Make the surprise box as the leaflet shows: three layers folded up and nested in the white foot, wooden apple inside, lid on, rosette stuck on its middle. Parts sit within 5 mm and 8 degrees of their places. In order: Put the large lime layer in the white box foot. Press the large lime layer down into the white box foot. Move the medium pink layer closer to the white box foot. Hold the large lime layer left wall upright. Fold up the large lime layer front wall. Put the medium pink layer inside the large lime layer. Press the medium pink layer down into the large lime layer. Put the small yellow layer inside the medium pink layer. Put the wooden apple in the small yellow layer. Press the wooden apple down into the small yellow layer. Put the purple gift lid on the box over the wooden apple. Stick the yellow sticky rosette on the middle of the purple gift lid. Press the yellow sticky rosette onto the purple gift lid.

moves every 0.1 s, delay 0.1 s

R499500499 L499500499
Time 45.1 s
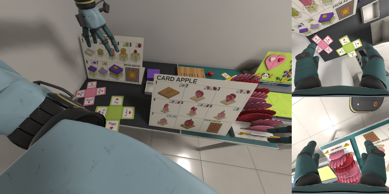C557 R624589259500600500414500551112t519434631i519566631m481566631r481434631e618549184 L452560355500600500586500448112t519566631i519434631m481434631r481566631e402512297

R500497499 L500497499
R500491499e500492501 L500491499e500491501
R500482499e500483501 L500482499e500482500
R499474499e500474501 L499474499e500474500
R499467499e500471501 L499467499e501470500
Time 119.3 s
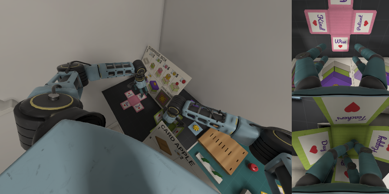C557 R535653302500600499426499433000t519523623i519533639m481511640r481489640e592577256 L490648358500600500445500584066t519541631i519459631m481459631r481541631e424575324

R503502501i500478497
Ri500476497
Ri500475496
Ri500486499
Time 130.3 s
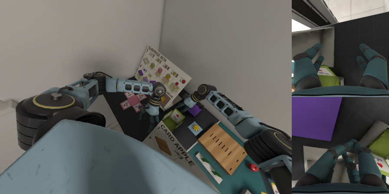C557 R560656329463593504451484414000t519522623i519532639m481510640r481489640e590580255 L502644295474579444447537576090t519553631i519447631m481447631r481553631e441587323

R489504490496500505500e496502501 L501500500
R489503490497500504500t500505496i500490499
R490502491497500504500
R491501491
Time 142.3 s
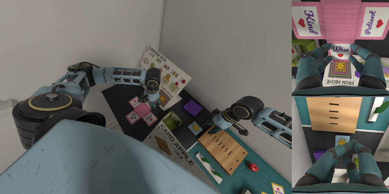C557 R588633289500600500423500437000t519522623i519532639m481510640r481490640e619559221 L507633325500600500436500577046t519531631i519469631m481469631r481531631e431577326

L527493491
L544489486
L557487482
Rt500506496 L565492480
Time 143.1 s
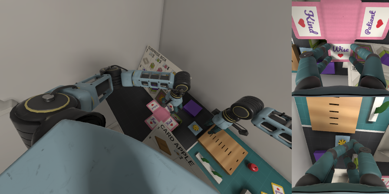C557 R588633289500600500423500437000t519522623i519532639m481510640r481490640e618559221 L538632316499600500437499577046t519531631i519469631m481469631r481531631e461581327

Rt500505496i500490499 L541520486
L525520491
L513519496t500494499i500510498m500509498
Ri500490499 L504514498t500498499i500505499m500504499r500494499
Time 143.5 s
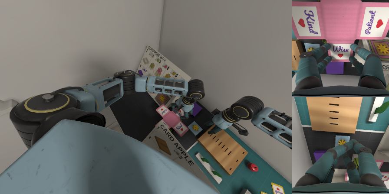C557 R588633289500600500423500437000t519523623i519532639m481510640r481490640e618559221 L551638312499600500437499578046t519531631i519469631m481469631r481531631e475583322

Lt500505500i500495500m500495500r500504500
Lt500511500i500489500m500489500r500510500
Li500488500m500488500r500512500
L499500500r500509500
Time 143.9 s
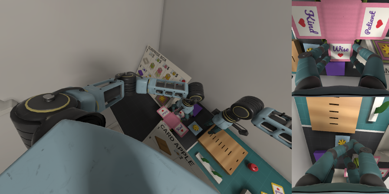C557 R588633289500600500423500436000t519523623i519532639m481510640r481490640e619559221 L552641311500600500437500578059t519538631i519463631m481463631r481536631e476584320

Ri500490500 Lr500504500
Rt500505495
L498497500t500506500i500494500m500494500r500505500
L496486500t500517500i500483500m500483500r500517500
R497498500 L491474502t500523500i500477500m500477500r500523500
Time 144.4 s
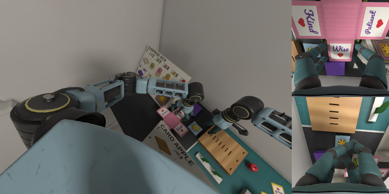C557 R588633289500600500423500437000t519522623i519532639m481510640r481490640e618559221 L552641311500600500437500578070t519543631i519457631m481457631r481543631e476584320

R488493503 L476470506t500517500m500482500
R476486506t500505496e496494517 L460472510
R461478510 L444476513
R450474513i500490499 L434478516
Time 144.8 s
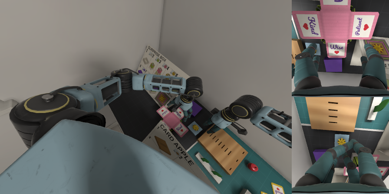C557 R585631290500600501423500437000t519522623i519532639m481510640r481490640e618558223 L546633313500600501437500578112t519566631i519435631m481435631r481565631e470582324

R442475515 L429479516
R438482515 L428479517
R437496516 L429478516
R438511515 L431479516
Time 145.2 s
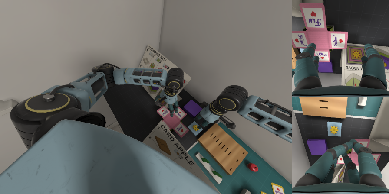C557 R569624294500600500423501437000t519522623i519532639m481510640r481490640e615556234 L526626318501600501437500578112t519566631i519434631m481434631r481566631e450579329

R441523515500501501500e468515544 L440482513
R445529513t500506496e467517539 L452485511
R454528511 L470490506
R465523508i500490499 L484495503
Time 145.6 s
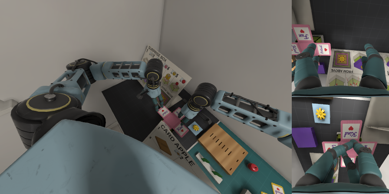C557 R552628299500600500422500437000t519522623i519532639m481510640r481490640e605560249 L508620323501600501437500578112t519566631i519434631m481434631r481566631e430573327

R479515504t500505496 L495498500
R490508501
hold
hold
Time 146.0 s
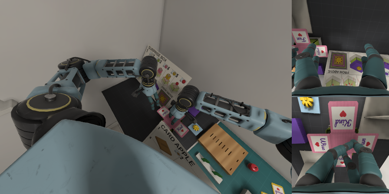C557 R541635302500600500422500437000t519523623i519532639m481510640r481490640e599564254 L502619324500600500437500578112t519566631i519434631m481434631r481566631e427572326

hold
R500506498i500490500
R501513498t500505495
R501516498
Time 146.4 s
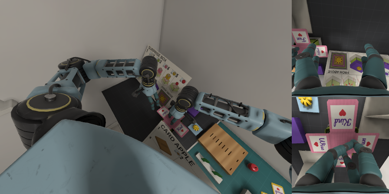C557 R540636302500600500422500437000t519523623i519532639m481510640r481490640e599565255 L502619324500600500437500578112t519566631i519434631m481434631r481566631e427572327

R501516498t500505496
R500515498
R500517498i500490499r500499500
R501524498t500505496r500499500
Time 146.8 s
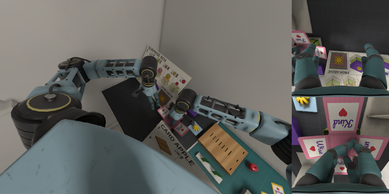C557 R540640302499600501422500437000t519523623i519532639m481510640r481490640e598567255 L502619324500600500437500578112t519566631i519434631m481434631r481566631e427572327

R501531499i500490499
R501534499
R501533498m500501500
R501529498
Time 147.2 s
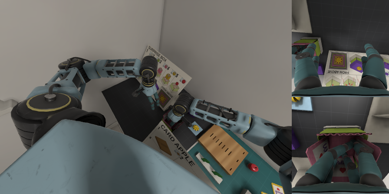C557 R541648302500600500422500437000t519523623i519532639m481510640r481490640e596571254 L502619324500600500437500578112t519566631i519434631m481434631r481566631e427572327

R501524498
R500520499i500488499
R500516499i500486499
R500511499t500505495i500485499
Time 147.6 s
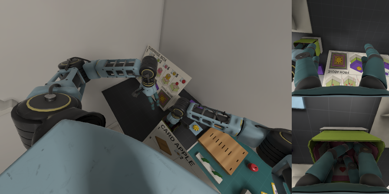C557 R541658302500600500422500437000t519523623i519532639m481510640r481489640e594575254 L502619324500600500437500578112t519566631i519434631m481434631r481566631e426572327

R500504499i500484499
R500496498i500489500r500501500
R500488499i500491500r500501500e502491503
R500475499r500501500
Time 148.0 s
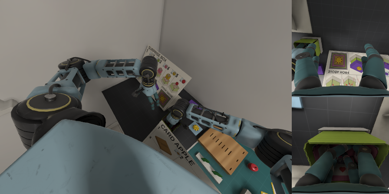C557 R541659302500600500422500437000t519522623i519531639m481510639r481489640e594576254 L502619324500600500437500578112t519566631i519434631m481434631r481566631e427572327

R501464499
R500456498i500491499
R500452498
R500456499t500506496
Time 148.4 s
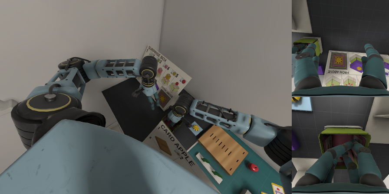C557 R541649302500600501422500437000t519522623i519532640m481510639r481490640e597571254 L502619324500600500437500578112t519566631i519434631m481434631r481566631e426572326

R500464499
R500477499i500490499
Ri500490499
hold
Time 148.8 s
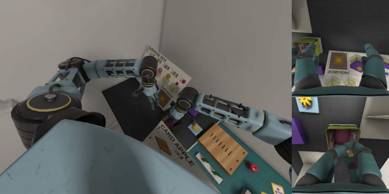C557 R541636302500600500422500437000t519523623i519532639m481510639r481490640e599565254 L502619324500600500437500578112t519566631i519434631m481434631r481566631e426572327

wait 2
Rt500506495i500488499r500499500
Rt500497502i500496499m500509501r500491501
Rt500472515i500514499m500527501r500472501
Rt500442517i500532494m500544495r500456495
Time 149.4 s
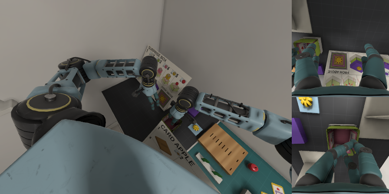C557 R541636302500600500422500437000t519522624i519532639m481512640r481488640e599565254 L502619324500600500437500578112t519566631i519434631m481434631r481566631e426572327

Rt500424506i500538491m500546491r500455491
Rt500438494m500533490r500467490
Rt500465492i500513495m500518493
Rt500484494i500504498
